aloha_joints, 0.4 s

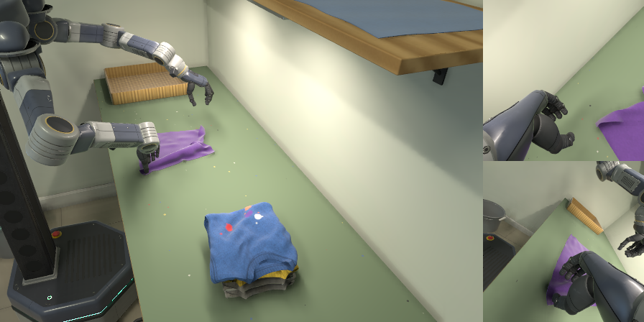R joints 70 74 -119 97 -62 45 99, 367 -175 799, 1 12 -99, 5 99 12, 37, tips 15 21 124, 21 73 125, 4 72 125, -12 73 121, -27 75 109. L joints 29 72 -90 79 41 -58 53, 625 88 884, 7 -1 -100, -99 14 -7, 36, tips 15 -21 124, 21 -72 125, 4 -72 126, -12 -73 121, -27 -75 109. Torso joints 567. Base. Camera 336 -1324 1563, 26 79 -56, 95 -30 1
[0.499, 1.265, -1.575, 1.371, 0.717, -1.009, 0.927, 0.37, 0.015, -0.021, 0.124, 0.021, -0.072, 0.125, 0.004, -0.072, 0.126, -0.012, -0.073, 0.121, -0.027, -0.075, 0.109, 1.221, 1.295, -2.082, 1.697, -1.082, 0.784, 1.726, 0.38, 0.015, 0.021, 0.124, 0.021, 0.073, 0.125, 0.004, 0.072, 0.125, -0.012, 0.073, 0.121, -0.027, 0.075, 0.109, 0.567, 0.000, 0.000, 0.000]

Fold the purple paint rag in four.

[0.500, 1.267, -1.575, 1.370, 0.720, -1.009, 0.922, 0.37, 0.015, -0.021, 0.125, 0.021, -0.072, 0.125, 0.004, -0.071, 0.125, -0.012, -0.073, 0.121, -0.027, -0.075, 0.109, 1.222, 1.294, -2.084, 1.696, -1.082, 0.785, 1.724, 0.27, 0.015, 0.027, 0.123, 0.021, 0.069, 0.125, 0.004, 0.069, 0.125, -0.012, 0.066, 0.121, -0.027, 0.068, 0.109, 0.567, 0.000, 0.000, 0.000]
